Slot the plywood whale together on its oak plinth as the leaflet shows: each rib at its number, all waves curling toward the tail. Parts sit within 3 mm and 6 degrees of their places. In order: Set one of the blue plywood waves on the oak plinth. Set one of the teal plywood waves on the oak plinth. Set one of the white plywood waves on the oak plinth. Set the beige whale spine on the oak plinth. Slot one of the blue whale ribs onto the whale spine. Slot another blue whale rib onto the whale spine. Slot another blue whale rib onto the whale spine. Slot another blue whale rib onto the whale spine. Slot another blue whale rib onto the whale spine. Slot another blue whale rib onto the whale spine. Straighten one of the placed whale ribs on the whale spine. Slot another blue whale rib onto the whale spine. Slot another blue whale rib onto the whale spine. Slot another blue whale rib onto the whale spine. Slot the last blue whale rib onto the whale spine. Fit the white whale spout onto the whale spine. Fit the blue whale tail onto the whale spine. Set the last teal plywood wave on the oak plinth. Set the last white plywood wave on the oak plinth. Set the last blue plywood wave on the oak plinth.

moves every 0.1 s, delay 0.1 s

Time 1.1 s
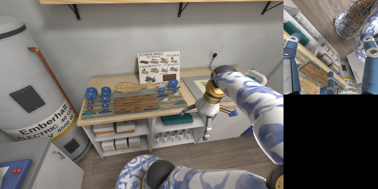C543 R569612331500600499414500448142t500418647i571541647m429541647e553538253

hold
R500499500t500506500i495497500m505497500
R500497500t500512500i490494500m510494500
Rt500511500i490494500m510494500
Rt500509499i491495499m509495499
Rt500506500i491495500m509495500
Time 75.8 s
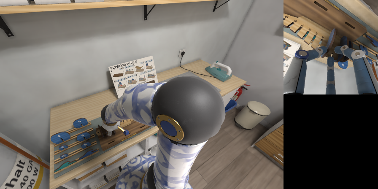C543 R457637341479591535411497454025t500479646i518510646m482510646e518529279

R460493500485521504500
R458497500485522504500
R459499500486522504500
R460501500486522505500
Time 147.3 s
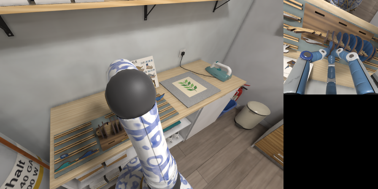C543 R480631364500600499409499459000t500490645i505505645m495505644e498534293

R512516505501494499500
R504508501
R501502501
R500500500
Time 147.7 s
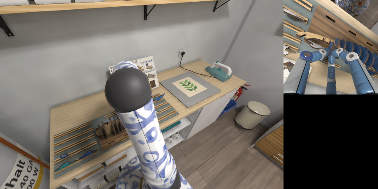C543 R487638367501600499414500449000t500490645i505505645m495505644e496535297

hold
hold
hold
hold
R500504500502501501500
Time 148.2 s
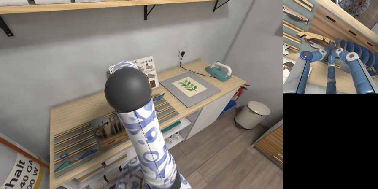C543 R487638367501600499414500449000t500490645i505505645m495505644e496535297

R501509499503502502500
R501514499503501502500
R500517500
R500518500
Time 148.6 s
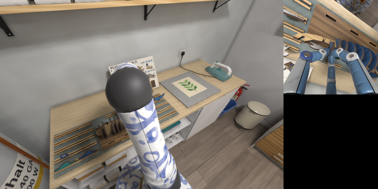C543 R487642367498600503413500450000t500490645i505505645m495505644e496536298

R500515500
R501508500
hold
hold
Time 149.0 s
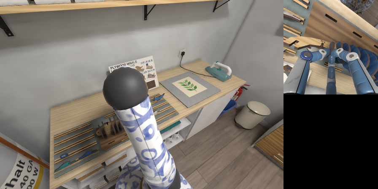C543 R487647367498600503413500450000t500490645i505505645m495505644e494537300

hold
Rt500516491i481488486m518488486
Rt500499500i499500500m501500500
Ri501500500m499500500
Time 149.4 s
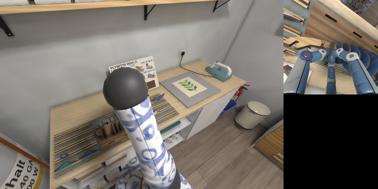C543 R487647367498600503413500450001t500489646i505505645m495505644e494537300

Rt500499500i501501500m499500500
Rt500499499i501500499m499500499
Rt500498499i501501499m499501499
Rt500495499i506503500m494502500
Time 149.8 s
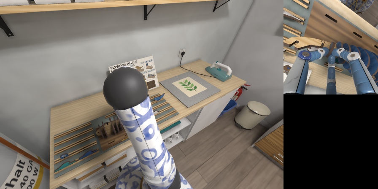C543 R487647367498600503413500450007t500485646i508507645m493507645e494537300

Rt500495500i507503501m493502501
Rt500497501i506502501m493502502
Rt500500501i504501501
hold
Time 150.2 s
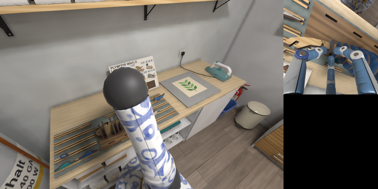C543 R487647367498600503413500450019t500481646i514509646m486509646e494537300

hold
hold
R497493498500498500500t500497500i503501500m497501500
R492485495500495500500
R481479488500490500500m497501500
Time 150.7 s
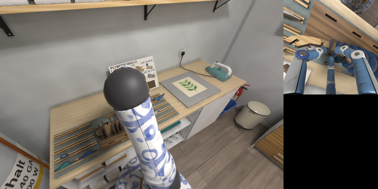C543 R487645366498600503414500449022t500480646i517510646m484510646e495536299

R470478482500485499500
R461480477500481499500
R456483474499479500500
R454488474499479500500e497498487
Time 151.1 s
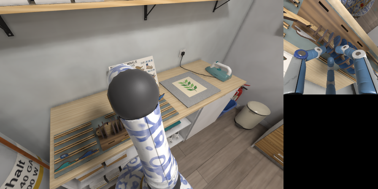C543 R471636357499600503431501427026t500479646i518510646m482510646e500533290

R453492473499479500500
R453495472499479500500
R454498473499479500500
R453501473500479500500
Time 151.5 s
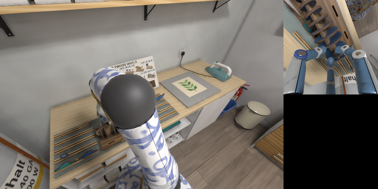C543 R451633345499600501457501410026t500479646i518510646m482510646e496533287

R452504472500479500500
R454506472499480500500
R455509473499480500500e475510496
R455511474500479500500e473511495
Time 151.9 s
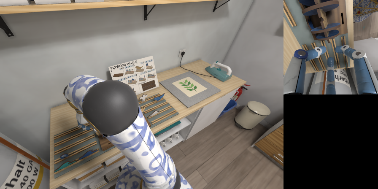C543 R434635334500600501482501402026t500479646i518510646m482510646e490535286

R454514473500479500500e473513497
R456517474499480500500e472515499
R457520476499480501500e472518499
R458523476500479501500
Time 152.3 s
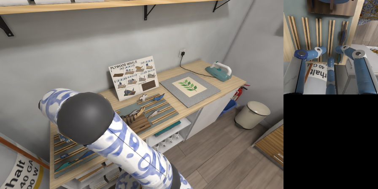C543 R412643321501600500517500402026t500479646i518510646m482510646e474543284

R460526477500479500500
R464529479500480500500
R470530483500483501500
R479525489499488501500
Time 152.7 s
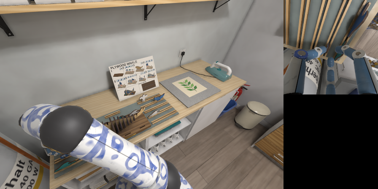C543 R397655312502600500545499411026t500479646i518510646m482510646e462553284

R488519495499493501500
R496510499500497501500
hold
hold
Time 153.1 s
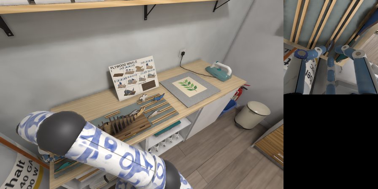C543 R394660310501600500551499414026t500479646i518510646m481510646e459556285

hold
hold
hold
R501505499501500500500t500504500i496498500m504498500
R502510498
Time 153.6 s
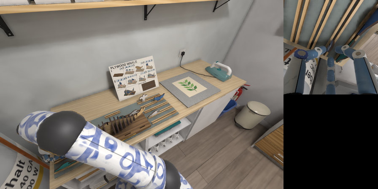C543 R394660310501600500551500414026t500479646i518510646m482510646e459556284

R502512499501500500500t500504500i496498500m504498500
R501511500t500504500i496498500m504498500
R500507500t500504500i496498500m504498500
R500502500t500504500i496497500m504498500
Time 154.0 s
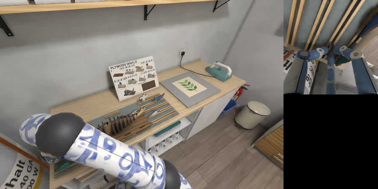C543 R395665310501600501551500414015t500485646i513508647m486508647e458558284

Rt500504500i496497500m504497500
Rt500499500i496497500m504497500
Rt500499500i500500499m505497500
Ri501500499m505497499
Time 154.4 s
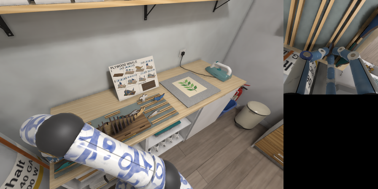C543 R395665310501600501551501414009t500486647i510506647m490506647e458558284

Rt500501499i499499499m501499499
Rt500514493i484490491m514491490
Rt500525485i470483477m527483476
Rt500532478i465479466m534479465
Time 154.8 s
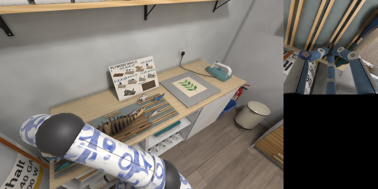C543 R395665310501600501551501414002t500487646i506504645m494504646e458558284

Ri467480466m534480464
Rt500530479m534480465
R500498500
R500491500e502496495
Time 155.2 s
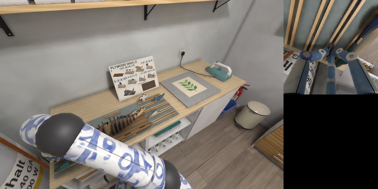C543 R395665310501600501551501414000t500489645i505504644m495504645e458558284

R502482501500502500500
R508474504500516500500
R516469509500531500500
R522468513500540500500
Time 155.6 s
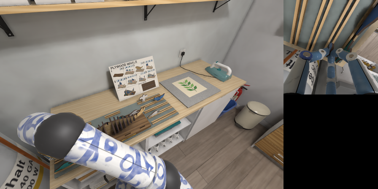C543 R397657311501600501536501407000t500489645i504504644m495504645e463552282

R525470515500543500500
R528471516501545499500e518484491
R530473517500545499500e518486491
R531476518500545500500e518487494
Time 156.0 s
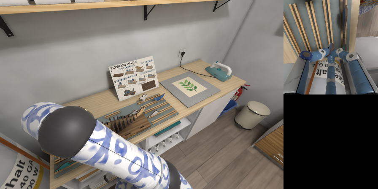C543 R408644318501600502473502404000t500489645i504504644m495504645e471545279

R531478520500545500500e517488496
R533480520500546499500t500529479
R534482520500546499500
R535484521500545499500
